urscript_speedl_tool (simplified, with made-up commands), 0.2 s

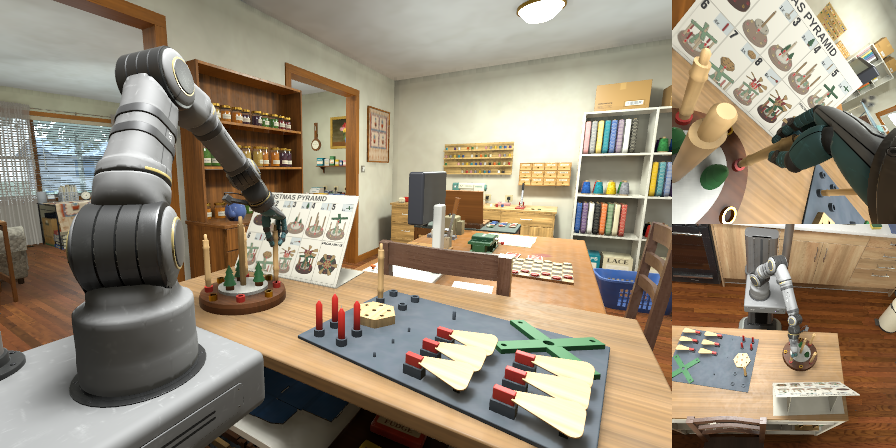R -166 195 919, 2 100 2, 55 -3 83, 9, tips 13 28 104, 20 49 106, 6 49 106. Base. Camera 1190, 0 16 99, 100 0 0

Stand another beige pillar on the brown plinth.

speedl(in_tool([-0.002, -0.002, 0.018, 0.00, 0.00, 0.00]), a=5)
rq_move(255)
set_thumb([0.000, 0.000, 0.000])
set_index([0.000, 0.000, 0.000])
set_middle([0.000, 0.000, 0.000])
set_base([0.000, 0.000, 0.00])
